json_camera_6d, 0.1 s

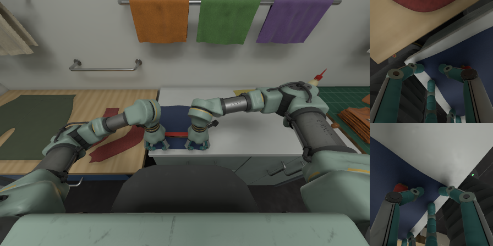R 56 107 597, 0 62 79, 1 79 -62, 35, tips 0 -26 147, 22 13 146, -22 13 146. L -126 109 595, 0 63 78, -1 -78 63, 35, tips 0 26 146, 22 -13 146, -22 -13 146. Base. Head 0 52. Camera 970, 0 -62 -79
{"right": {"position": [0.056, 0.107, 0.597], "rotation": [1.000, -0.007, 0.005, 0.009, 0.786, -0.618], "gripper": 0.035, "thumb": [0.000, -0.026, 0.147], "index": [0.022, 0.013, 0.146], "middle": [-0.022, 0.013, 0.146]}, "left": {"position": [-0.126, 0.109, 0.595], "rotation": [-1.000, 0.013, -0.006, -0.015, -0.780, 0.625], "gripper": 0.035, "thumb": [0.000, 0.026, 0.146], "index": [0.022, -0.013, 0.146], "middle": [-0.022, -0.013, 0.146]}, "base": [0.000, 0.000, 0.000], "head": [-0.002, 0.902]}

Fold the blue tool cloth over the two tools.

{"right": {"position": [0.056, 0.108, 0.599], "rotation": [1.000, -0.008, 0.003, 0.008, 0.785, -0.619], "gripper": 0.029, "thumb": [0.000, -0.021, 0.147], "index": [0.018, 0.011, 0.146], "middle": [-0.018, 0.010, 0.146]}, "left": {"position": [-0.125, 0.110, 0.596], "rotation": [-1.000, 0.014, -0.007, -0.015, -0.779, 0.626], "gripper": 0.030, "thumb": [0.000, 0.021, 0.146], "index": [0.019, -0.011, 0.146], "middle": [-0.018, -0.011, 0.146]}, "base": [0.000, 0.000, 0.000], "head": [-0.003, 0.902]}
